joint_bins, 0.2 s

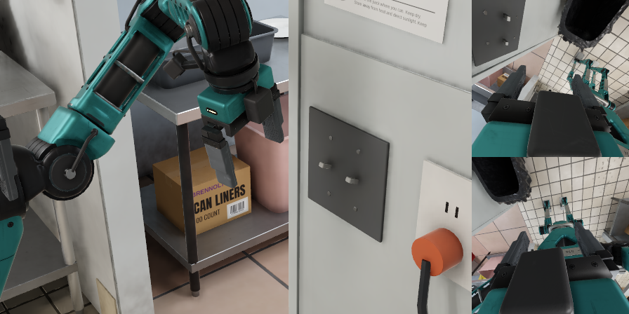R joints 151 5 -98 81 -30 98 -104, 280 44 1295, 0 0 -100, 0 -100 0, 94. L joints 11 130 12 107 -57 108 -149, 288 419 1231, -9 24 -97, 23 -94 -25, 94. Torso joints 209. Camera 960 -57 1661, -73 49 -47, 57 82 -4

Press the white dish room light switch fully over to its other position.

128 128 128 128 128 128 128 255 112 126 117 120 105 116 129 255 128
